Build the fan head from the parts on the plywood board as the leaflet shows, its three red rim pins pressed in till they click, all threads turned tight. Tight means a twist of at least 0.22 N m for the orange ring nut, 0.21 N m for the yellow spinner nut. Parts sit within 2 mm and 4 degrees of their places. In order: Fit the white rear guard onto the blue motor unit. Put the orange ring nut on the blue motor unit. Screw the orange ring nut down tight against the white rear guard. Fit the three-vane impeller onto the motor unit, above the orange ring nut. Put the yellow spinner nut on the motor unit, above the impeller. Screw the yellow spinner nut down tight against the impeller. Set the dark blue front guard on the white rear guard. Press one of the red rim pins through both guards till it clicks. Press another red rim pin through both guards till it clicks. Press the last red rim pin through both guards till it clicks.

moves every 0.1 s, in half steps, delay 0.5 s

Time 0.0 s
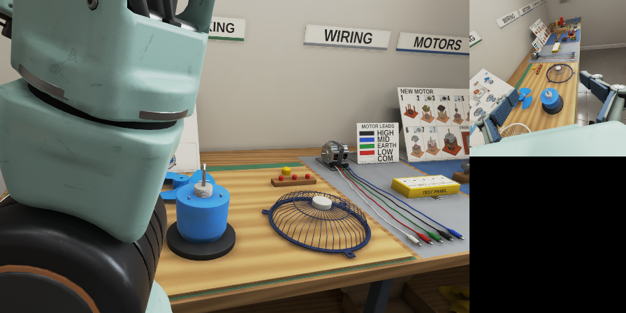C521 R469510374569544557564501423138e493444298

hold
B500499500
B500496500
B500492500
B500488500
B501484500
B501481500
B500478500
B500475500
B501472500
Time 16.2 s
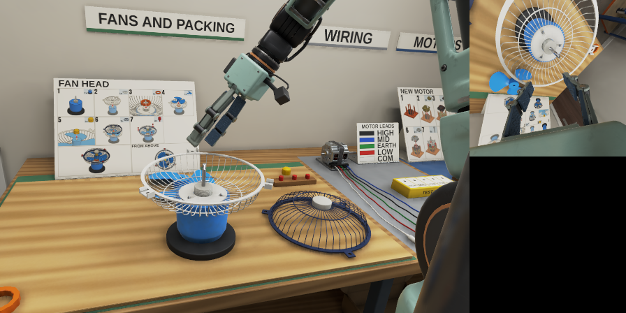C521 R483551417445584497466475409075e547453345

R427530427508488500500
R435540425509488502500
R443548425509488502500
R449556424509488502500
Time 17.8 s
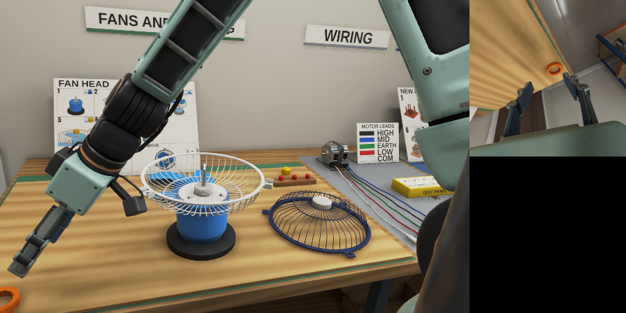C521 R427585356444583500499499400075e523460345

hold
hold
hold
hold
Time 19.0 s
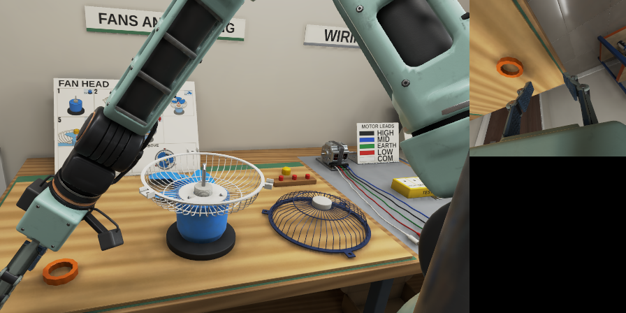C521 R423591354445584500500500400075e516464346

R514512532500508490500e479508489
R497526513
R493520504
R498506500
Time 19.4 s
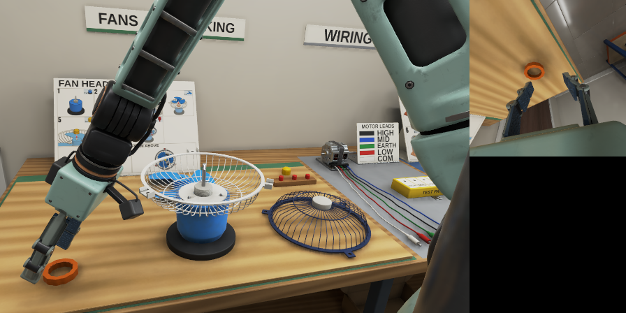C521 R433587367456590504489499401075e513459333

hold
hold
R492520502502502500500
R484538502
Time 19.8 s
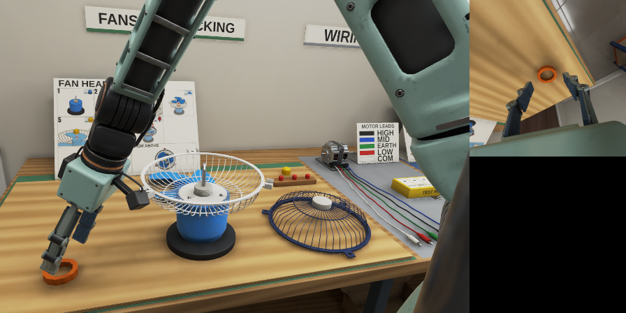C521 R434591371460592505486499401075e509461333

R482542502
R486534503
R492520502
hold
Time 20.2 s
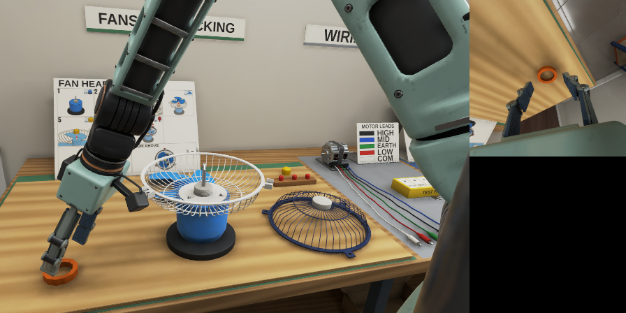C521 R433592371460592506485500401075e508462334

R500500500
R500500500500500502460
R500500500500500500460
R500500500500500500460
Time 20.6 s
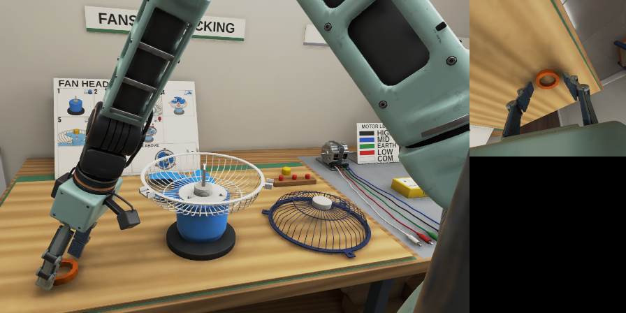C521 R430600372460592506485500401075e504467337

R500500498500500500460
R502500500500500500460
R500500500500500500490
R500500500500500500490
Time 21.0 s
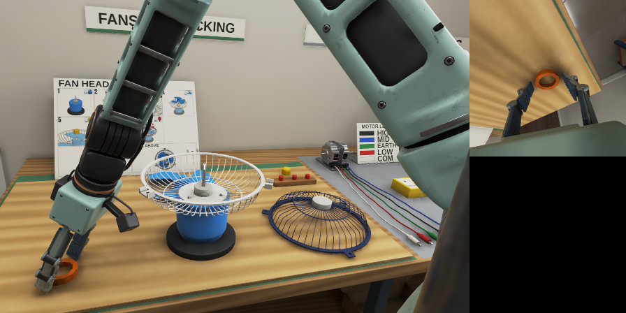C521 R430600372460591506485500401065e504467337

R500500500500500500490
hold
hold
hold
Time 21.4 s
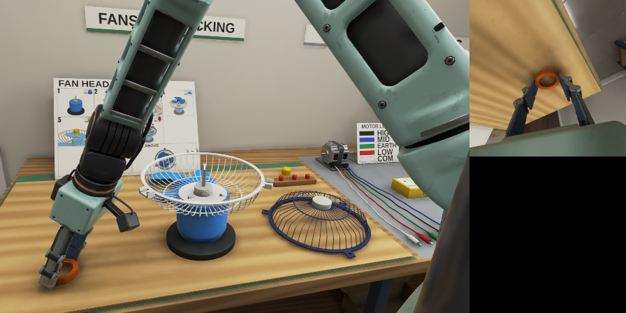C521 R430600372460591506485500401054e504467338

hold
R500476500
R502450501
R514426509500502500500
R526418514500504500500
R533408519500504500500
R540406521500504498500
R545408524500504498500
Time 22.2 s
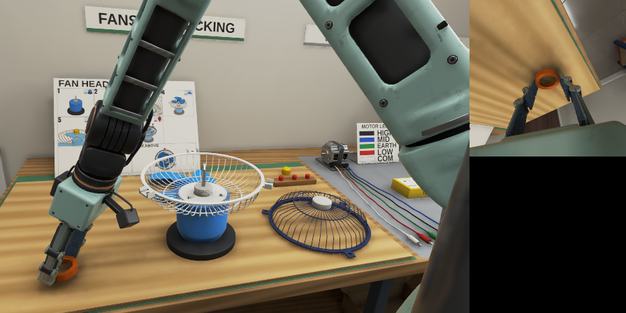C521 R430594372460591506485500401054e506464335

R550408529500504500500e554466466
R558418535500506500500
R567430537500506498500
R579444545500506498500
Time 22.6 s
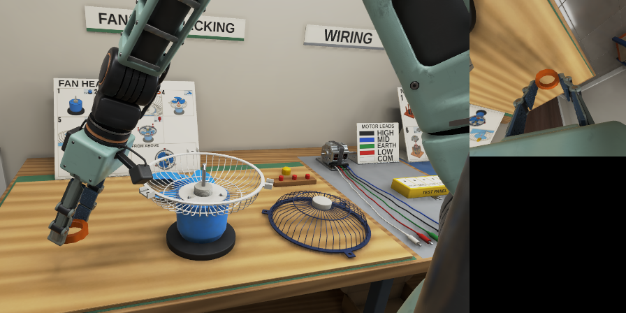C521 R437575376460591508482500402054e517455327

R586458547
R588476551500504500500
R591488552500506500500
R593496553500506498500
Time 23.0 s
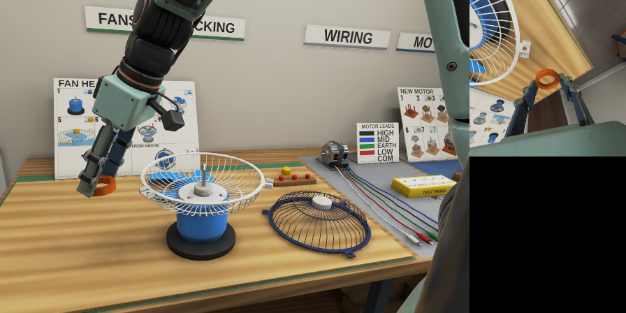C521 R450556383460591510478501402054e530448320

R591502552500506498500
R576514543
R562528534500504500500
R541546523
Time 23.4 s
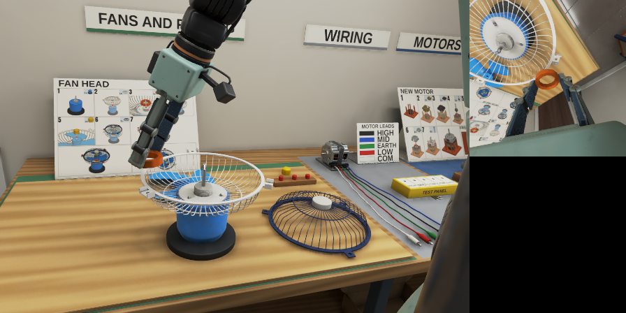C521 R470550394461591511474500403054e539445320

R519556512
R507556502
R502546501
R500526500
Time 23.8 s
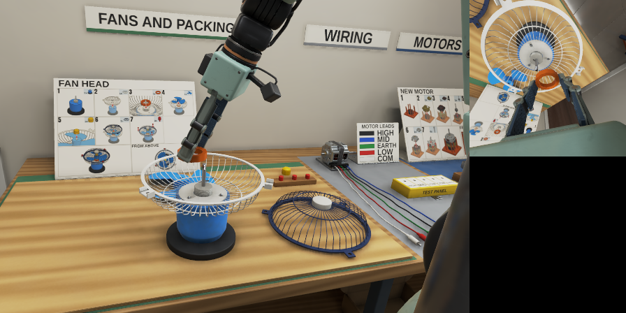C521 R488553403461591511471500404054e541446323

hold
hold
hold
hold
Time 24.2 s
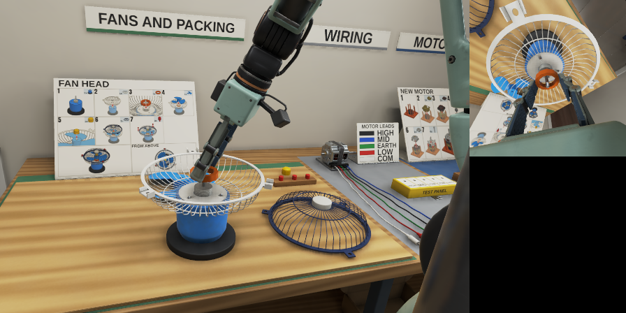C521 R490564405461591512471500404054e538448329

R499504502
R499510502500500498500e488504503
R499512502e488504503
R500510500e493502504
R502510500
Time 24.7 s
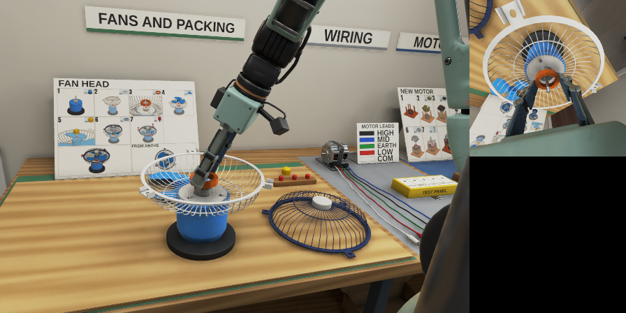C521 R490566404461591512471500404054e538448329

R500512500
R500512500
R500512500
R500508500
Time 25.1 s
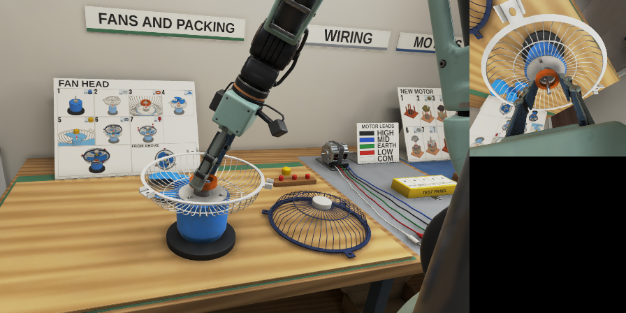C521 R490567405462592512471500404054e536449330

R500500500
hold
hold
hold
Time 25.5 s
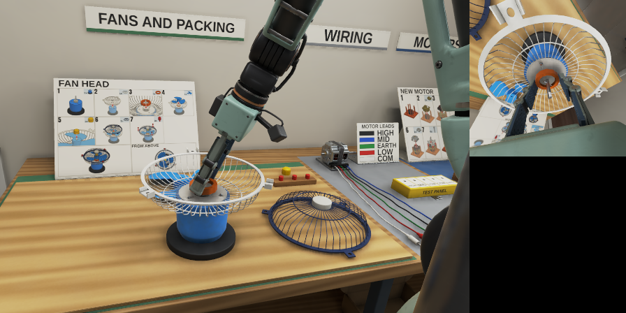C521 R490570405462592512471500404054e535449332

hold
hold
R500500500500500500523
hold
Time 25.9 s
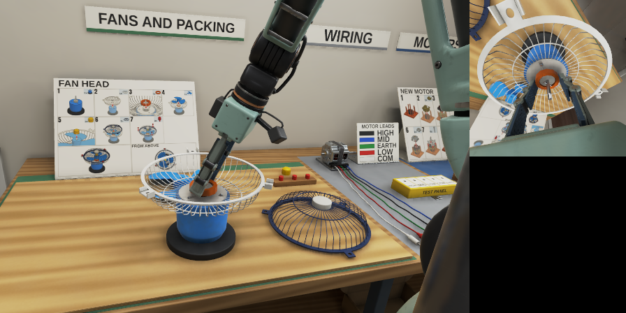C521 R490570405462592512471500404054e535449332

hold
hold
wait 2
R500500500500496500500
R500500500499478496500
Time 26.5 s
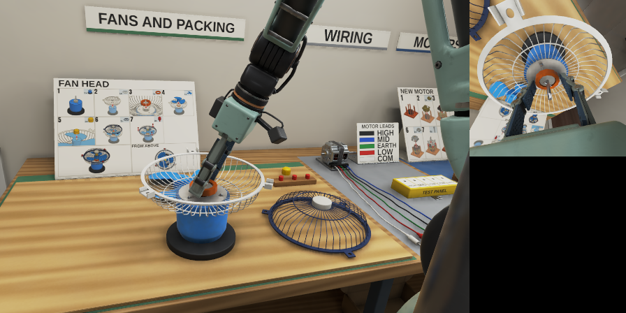C521 R490570405462592512471500404075e535449332

R499500502500458490500
R499500504499442486500
R499498502500432484500
R498500500502428483500
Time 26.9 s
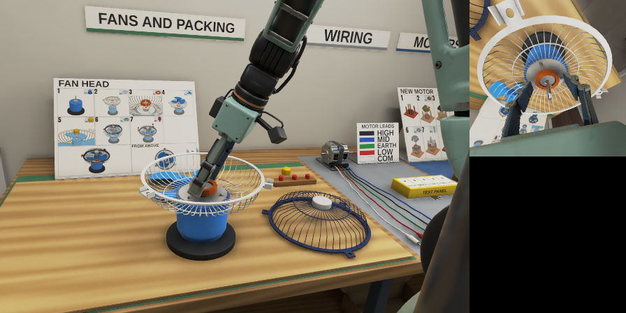C521 R490570405462592511472500404078e535450332

R498500500504428485500
R498500500507428486500
R498500500511428487500e477512508
R496500499512428489500
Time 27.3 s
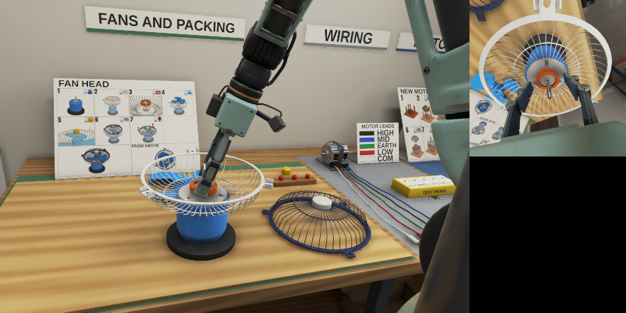C521 R490570405470595496513500401078e532453338

R498500499514426488500
R500500500514430490500
R498498499515430492500
R498500499515436494500
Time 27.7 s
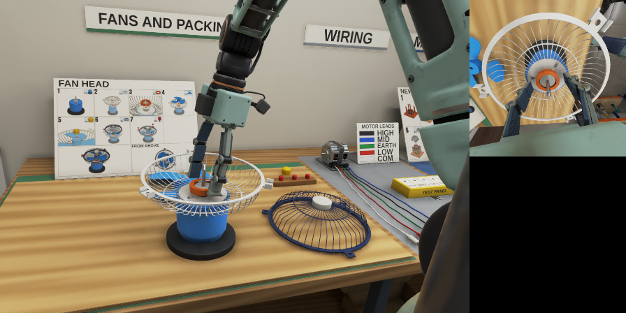C521 R489570406485598489563501423078e527457343

R500500498512450497500
R500498498506472501500
hold
hold
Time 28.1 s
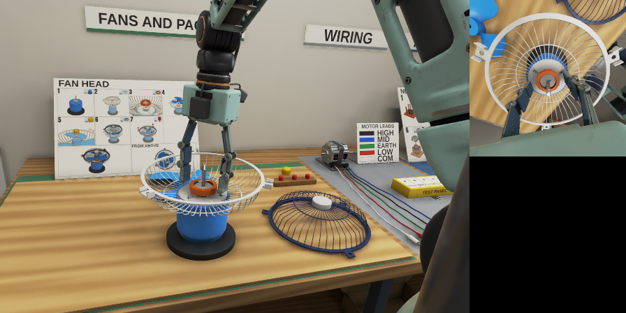C521 R489569405498600495595500468078e526456341

R500504502500500500475
R502506501500506500500
R502504501500532500500
R500502500500562500500e483502490
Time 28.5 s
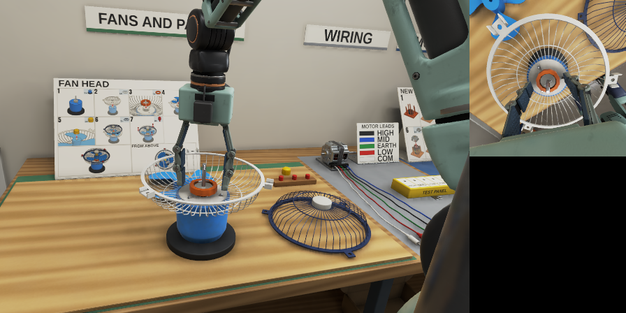C521 R489569405500600500600500492078e527455339

R500500500500586500500
R500500500500600500500
R500500500500604500500
R500500500500608498500
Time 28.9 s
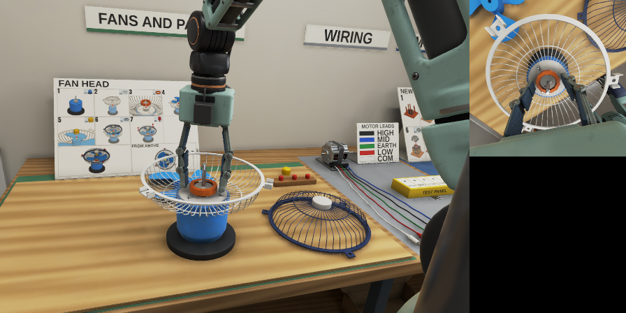C521 R489570405500600500598500482055e527455340

R500502500498608499500e472506486
R500502500500608500500
R498500500500606500500
R498500500500608500500
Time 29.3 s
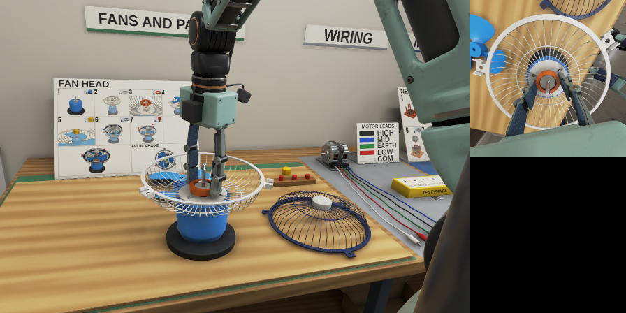C521 R489570405500600500563501422055e523456337

R498500500500604500500e474508486
R499500502500606500500
R499500502500608500500
R499502502500604500500
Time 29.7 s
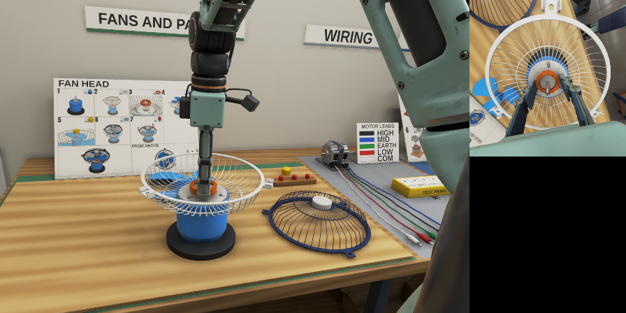C521 R489570405500600500485500401055e518457334

R500502502500606500500e468514485
R500502502500606500500
R500502502500608500500
R500502502500606500500
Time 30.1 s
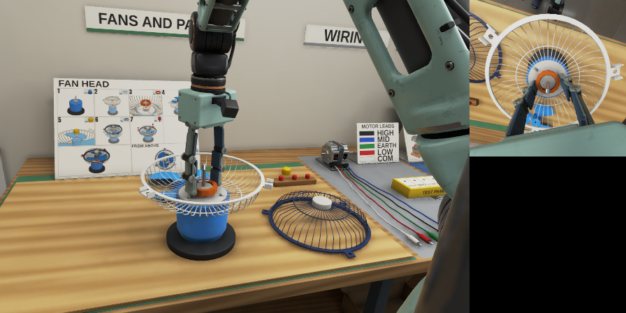C521 R489570405500600500418500442055e512459331

R500502502500608500500e466522486
R500502502500608500500
R500502502500606500500
R500502502500608500500e464526486
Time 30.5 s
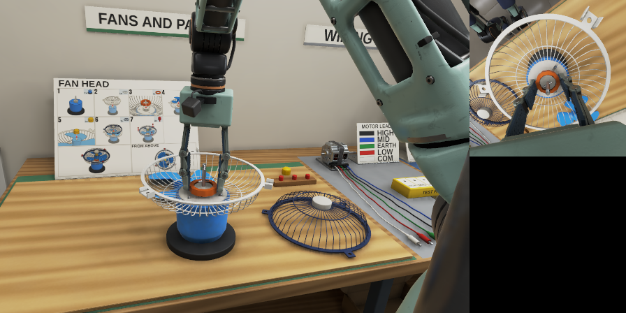C521 R489570405500600500402500519055e506461328

R500502502500606498500
R500502502500606498500
R502502501500606500500
R502502501500608500500e464534488
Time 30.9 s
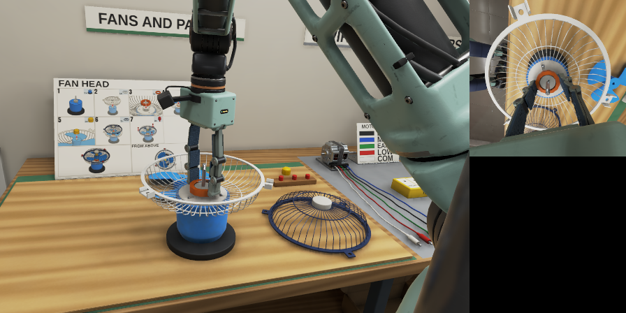C521 R489570405500600500447500585055e499466325

R500502502500608498500
R500502502500602498500
R500502502500592500500
R500502500500576500500e478528493
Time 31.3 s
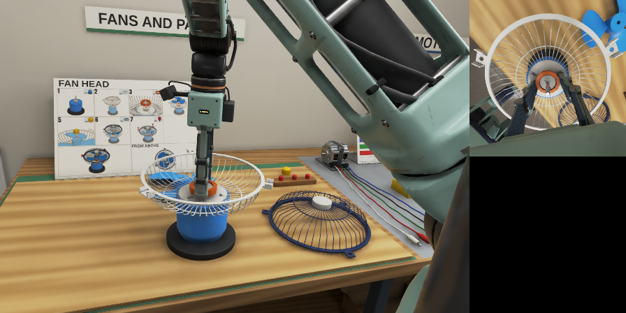C521 R489570405499600500524500597055e492471322

R500502500500544498500
hold
hold
hold
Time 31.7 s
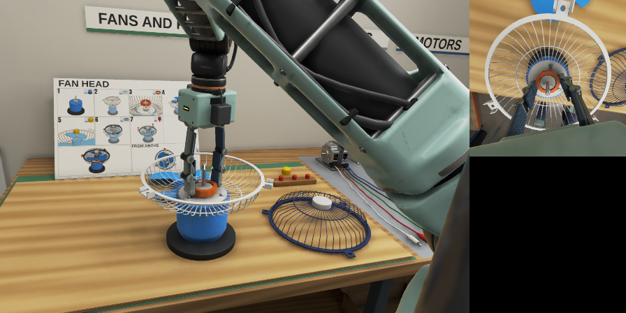C521 R489570405499600500585500552055e485479320

R500500500500500500511
hold
hold
hold
